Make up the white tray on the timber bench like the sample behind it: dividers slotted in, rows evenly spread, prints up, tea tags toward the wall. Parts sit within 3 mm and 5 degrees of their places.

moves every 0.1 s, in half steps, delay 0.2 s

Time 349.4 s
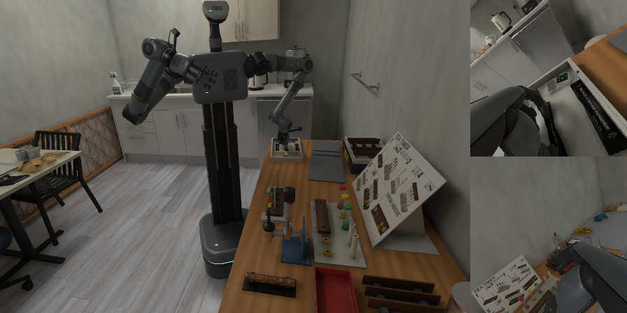C523 R479529493580556524527503404096t517487622i529606623m506607625r482607621e385570545 L571663639500600501498501400026t517483607i527425609m506456575r487460567e599542651

L499502503500508500500
L500500500500508500500
L500500500500508500500
hold
L500498500
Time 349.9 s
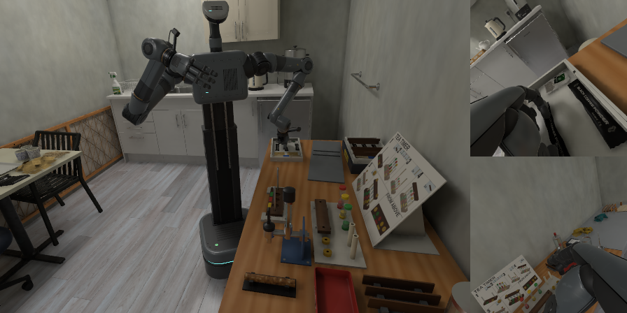C523 R479529493580556524527503404096t517487622i529606623m506607625r482607621e385570545 L571663639500600501491501400026t517483607i527425609m506456575r487460567e599543651

L500488500
L500478500
L500474500
L500478500
L500488500
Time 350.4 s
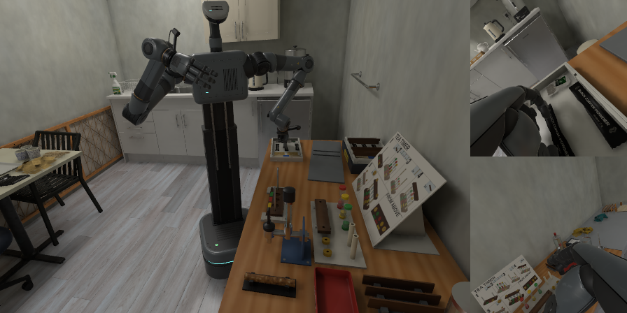C523 R479529493580556524527503404096t517487622i529606623m506607625r482607621e385570545 L570659639500600501490501400026t517483607i527425609m506456575r487460567e600539650

hold
hold
L501506502500494500500
L503512501499488498500e495510509
L504514498499484498500e497508508
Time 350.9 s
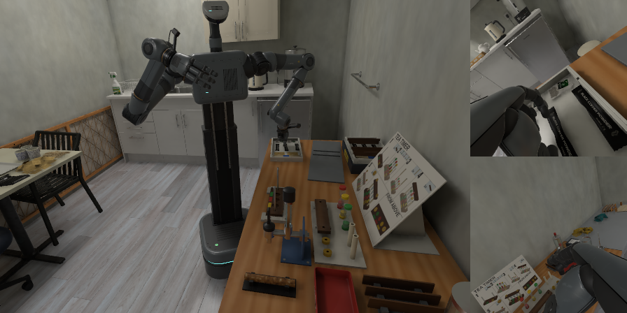C523 R479529493580556524527503404096t517487622i529606623m506607625r482607621e385570545 L571658640500600501492501400026t517483607i527425609m506456575r487460567e600538649

L502514499500482500500e497510503
L503514501502484499500e497512503
L503512501502490499500
L500512500500494500500
L500510500
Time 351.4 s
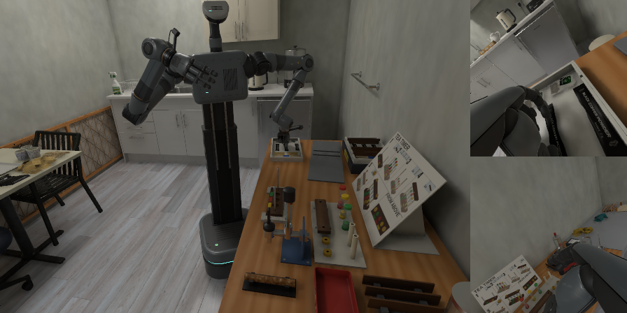C523 R479529493580556524527503404096t517487622i529606623m506607625r482607621e385570545 L571662640501600501506501400026t517483607i527425609m506456575r487460567e599541651

hold
hold
hold
Lt501500500
hold
hold
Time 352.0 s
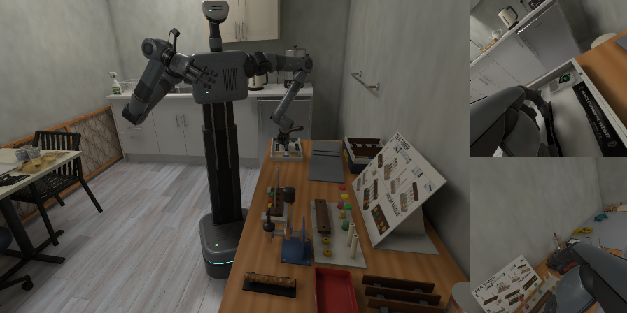C523 R479529493580556524527503404096t517487622i529606623m506607625r482607621e385570545 L571663640501600501507501400026t517483607i527425609m506456575r487460567e599542651

hold
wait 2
L500502500500504500500
L500502500500508500500
L498500501500508500500t500500501
L498500501500508500500
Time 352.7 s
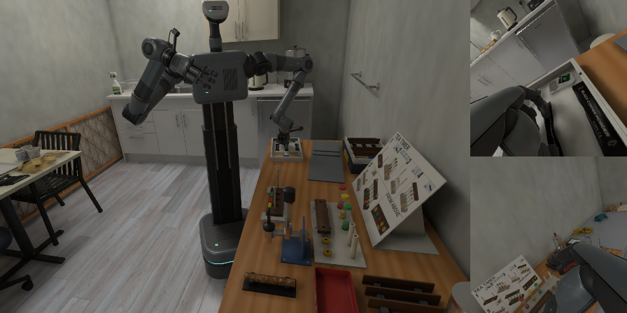C523 R479529493580556524527503404096t517487622i529606623m506607625r482607621e385570545 L571663640501600501504501400025t518483607i527425609m506456575r487460567e599542651

L498502501500508500500
L497502499500508500500t499500500
L498502501500506500500t499500500
hold
Lt499500500
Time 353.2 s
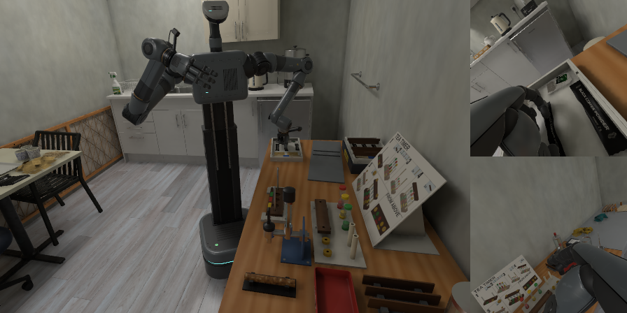C523 R479529493580556524527503404096t517487622i529606623m506607625r482607621e385570545 L571663639501600501497501400025t518482608i527425609m506456575r487460567e598543652

hold
L500500500
hold
hold
hold
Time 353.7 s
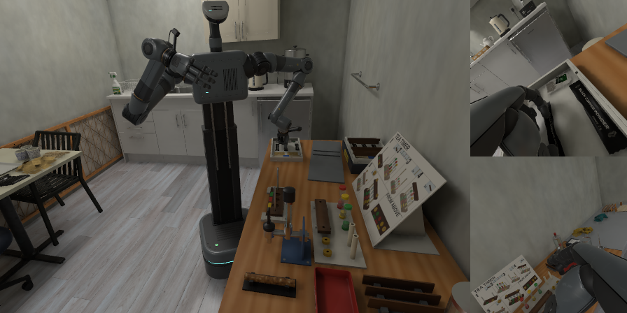C523 R479529493580556524527503404096t517487622i529606623m506607625r482607621e385570545 L571663639501600501497501400025t517482608i527425609m506456575r487460567e598543652

hold
hold
Lt500501500
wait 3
L500488500
L500476500
L500474500
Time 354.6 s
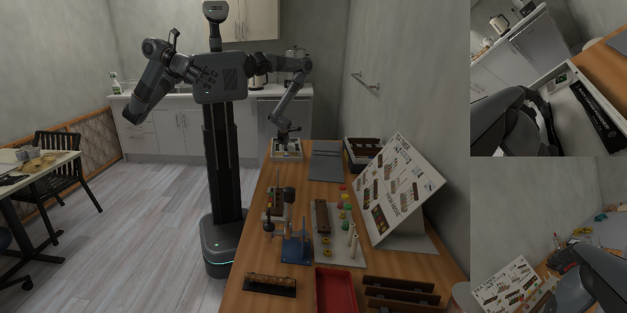C523 R479529493580556524527503404096t517487622i529606623m506607625r482607621e385570545 L571661640501600501497501400026t517483608i527425609m506456575r487460567e599542651

L500480500
L500488500
hold
hold
hold
